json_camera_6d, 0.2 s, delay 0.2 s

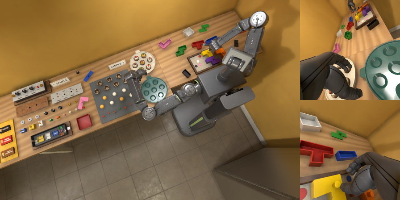R 525 -453 1412, 4 27 96, 41 -88 24, 28, tips 13 20 105, 17 60 106, 3 60 105, -7 27 56, -16 28 53. L -57 -183 1311, 5 28 96, -63 76 -19, 53, tips 13 -7 105, 18 -73 106, 3 -73 105, -7 -28 56, -16 -28 52. Base. Camera 2175, -5 -28 -96
{"right": {"position": [0.525, -0.453, 1.412], "rotation": [-0.911, -0.385, 0.145, 0.410, -0.881, 0.236], "gripper": 0.028, "thumb": [0.013, 0.020, 0.105], "index": [0.017, 0.060, 0.106], "middle": [0.003, 0.060, 0.105], "ring": [-0.007, 0.027, 0.056], "little": [-0.016, 0.028, 0.053]}, "left": {"position": [-0.057, -0.183, 1.311], "rotation": [0.776, 0.594, -0.210, -0.628, 0.755, -0.186], "gripper": 0.053, "thumb": [0.013, -0.007, 0.105], "index": [0.018, -0.073, 0.106], "middle": [0.003, -0.073, 0.105], "ring": [-0.007, -0.028, 0.056], "little": [-0.016, -0.028, 0.052]}, "base": [0.000, 0.000, 0.000]}

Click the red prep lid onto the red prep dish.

{"right": {"position": [0.603, -0.510, 1.420], "rotation": [-0.887, -0.434, 0.160, 0.461, -0.857, 0.230], "gripper": 0.028, "thumb": [0.013, 0.020, 0.105], "index": [0.017, 0.060, 0.105], "middle": [0.004, 0.061, 0.105], "ring": [-0.008, 0.027, 0.056], "little": [-0.016, 0.028, 0.053]}, "left": {"position": [-0.056, -0.184, 1.311], "rotation": [0.776, 0.594, -0.210, -0.628, 0.755, -0.187], "gripper": 0.053, "thumb": [0.013, -0.007, 0.105], "index": [0.018, -0.073, 0.105], "middle": [0.003, -0.073, 0.105], "ring": [-0.007, -0.027, 0.057], "little": [-0.016, -0.028, 0.053]}, "base": [0.000, 0.000, 0.000]}
